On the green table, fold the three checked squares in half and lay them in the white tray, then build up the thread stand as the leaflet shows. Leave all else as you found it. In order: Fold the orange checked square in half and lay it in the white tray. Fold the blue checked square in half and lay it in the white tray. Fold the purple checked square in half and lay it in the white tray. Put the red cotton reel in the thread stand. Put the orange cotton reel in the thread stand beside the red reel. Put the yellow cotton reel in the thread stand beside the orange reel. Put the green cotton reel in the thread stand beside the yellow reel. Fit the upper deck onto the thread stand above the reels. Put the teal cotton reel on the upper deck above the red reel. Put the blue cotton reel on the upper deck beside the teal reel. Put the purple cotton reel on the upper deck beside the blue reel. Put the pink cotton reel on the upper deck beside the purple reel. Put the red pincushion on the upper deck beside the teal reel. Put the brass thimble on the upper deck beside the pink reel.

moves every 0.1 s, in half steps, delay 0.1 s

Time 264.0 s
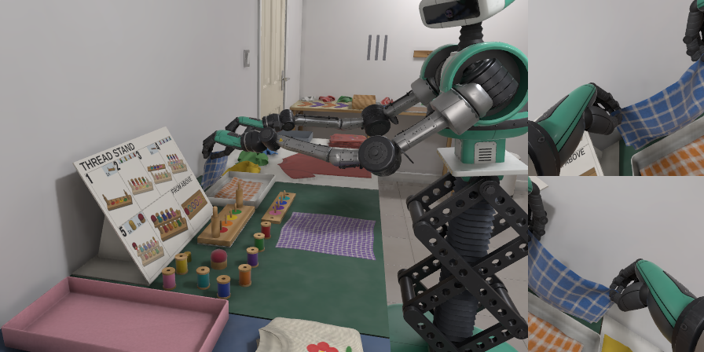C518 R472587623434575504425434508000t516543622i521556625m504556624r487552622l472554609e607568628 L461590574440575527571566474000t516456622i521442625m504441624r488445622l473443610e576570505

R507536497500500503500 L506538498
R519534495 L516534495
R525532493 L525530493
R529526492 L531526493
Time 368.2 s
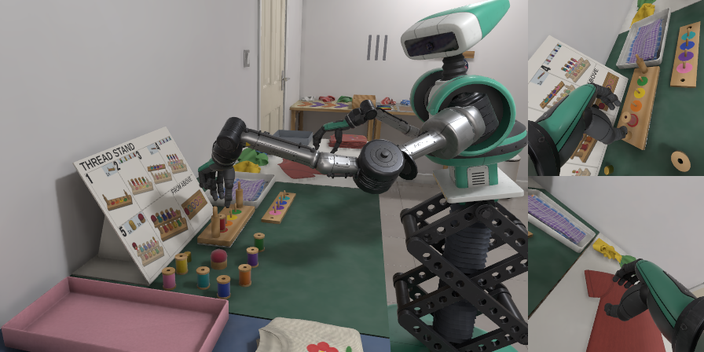C518 R563598643474596508408473528047t514516624i521578625m504578625r487578622l472580610e675589654 L475598502502600502548501412043t515482624i524425625m506424625r490460566l479460560e564566463

L531488431497476500500
L527494432499476498500
L524500434499476498500
L519502435500474500500t500501500
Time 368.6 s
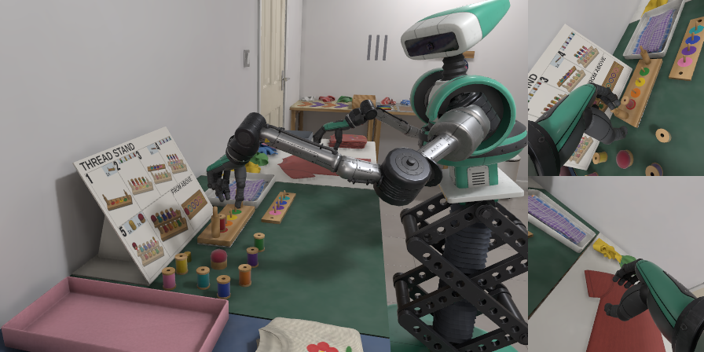C518 R563598643474596508408473528047t514516624i521578625m504578625r487578622l472580610e675589654 L482595489501600500561500421044t515482624i524424625m506424625r490460566l479460560e573567450

L518504434500474500500
L517506435500476500500e541484456
L514508435500476500500
L512510436500474500500i500499500m500499500
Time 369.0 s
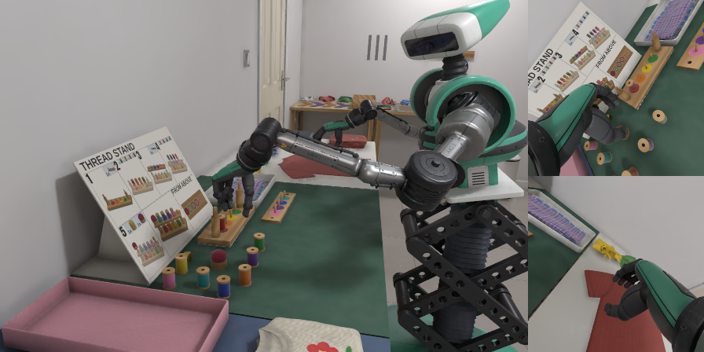C518 R563598643474596508408473528047t514516624i521578625m504578625r487578622l472580610e675590654 L485596475500600500574500433044t515483624i524424625m506424625r490460566l479460560e581565441

L512510436500474500500
L512512439500476500500
L513514440500478500500
L511518444499478498500
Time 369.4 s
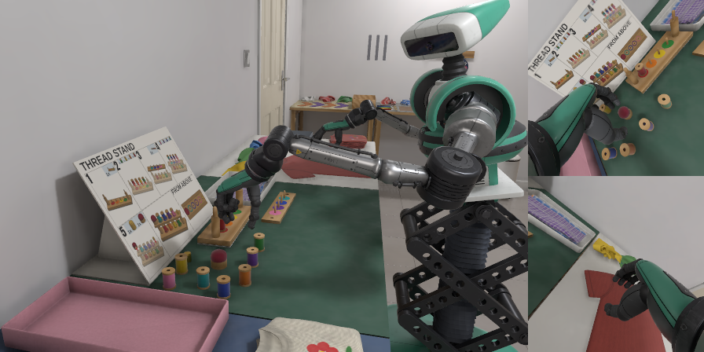C518 R563598643474596508408473528047t514516624i521578625m504578625r487578622l472580610e675590654 L488598463500600500585500447045t515483624i524423625m506423625r490460566l479460560e589561434

L511526450499484498500
L507534455500490500500
L508538462500494500500
L506538469500496500500
